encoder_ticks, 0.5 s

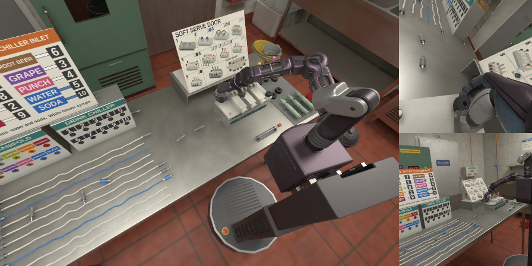R joints 103 16 -112 95 86 -36 25, 500 97 924, 0 0 -100, 51 86 0, 22, tips 12 22 104, 21 56 105, 6 58 105, -8 35 48, -18 34 43. Torso joints 615. Base. Camera -108 435 1703, 48 -18 -86, -29 -96 4
3221,2234,769,3134,3024,1639,2333,22,12,22,104,21,56,105,6,58,105,-8,35,48,-18,34,43,615,0,0,2048

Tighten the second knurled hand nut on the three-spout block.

3215,2162,807,3209,2724,1308,3060,7,16,54,90,18,40,99,5,41,98,-8,35,48,-18,34,43,613,0,0,2048
